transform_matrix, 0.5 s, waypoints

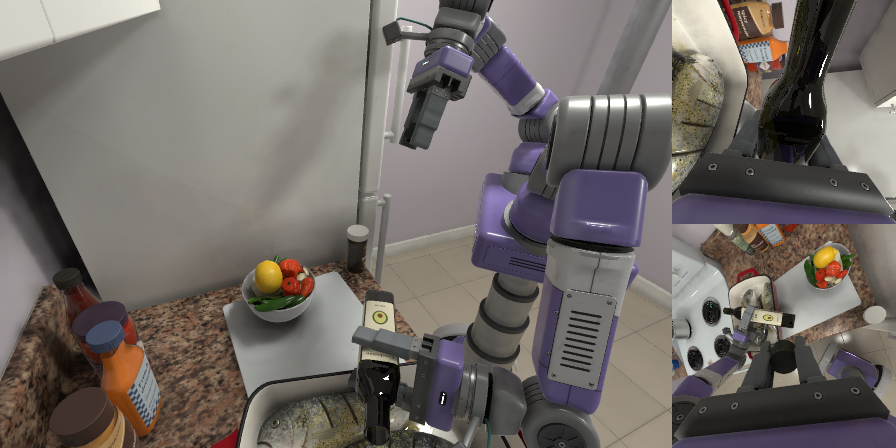R 292 361 400, 13 48 -87, 54 -77 -35, 31. L 281 602 175, 100 0 -7, 7 -29 96, 56. Camera 210 878 567, 32 -78 -54, -92 -39 2
right matrix: 0.835 0.536 0.125 0.292 0.423 -0.770 0.477 0.361 0.352 -0.345 -0.870 0.400; gripper: 0.031
left matrix: 0.017 0.073 0.997 0.281 0.958 -0.286 0.005 0.602 0.285 0.955 -0.075 0.175; gripper: 0.056

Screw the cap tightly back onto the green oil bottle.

right matrix: 0.835 0.535 0.128 0.292 0.421 -0.771 0.478 0.361 0.355 -0.345 -0.869 0.400; gripper: 0.000
left matrix: 0.096 0.108 0.990 0.289 0.817 -0.577 -0.016 0.587 0.569 0.810 -0.144 0.229; gripper: 0.047
